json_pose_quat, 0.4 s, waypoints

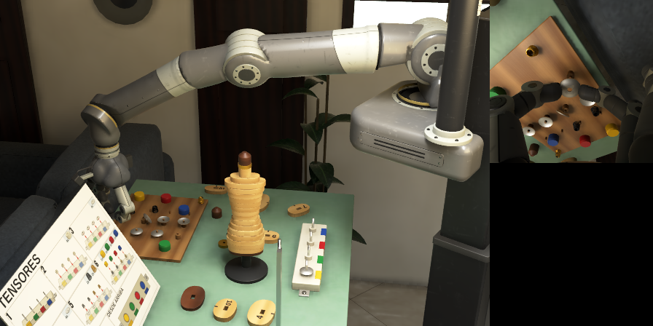R 705 368 62, 0 1 -100, 98 -17 -1, 21, tips 0 -25 158, 30 105 171, 0 19 160, -30 104 171. Base. Camera -520 1336 981, 56 -69 -45, -78 -63 -1
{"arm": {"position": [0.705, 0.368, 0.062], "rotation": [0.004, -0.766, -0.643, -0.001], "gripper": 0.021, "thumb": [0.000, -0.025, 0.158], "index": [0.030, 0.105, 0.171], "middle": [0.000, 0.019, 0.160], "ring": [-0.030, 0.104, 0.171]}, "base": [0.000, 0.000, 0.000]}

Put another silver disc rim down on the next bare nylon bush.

{"arm": {"position": [0.705, 0.368, 0.097], "rotation": [0.001, -0.763, -0.646, 0.002], "gripper": 0.006, "thumb": [0.000, -0.022, 0.156], "index": [0.030, 0.104, 0.172], "middle": [0.000, 0.014, 0.158], "ring": [-0.030, 0.103, 0.172]}}
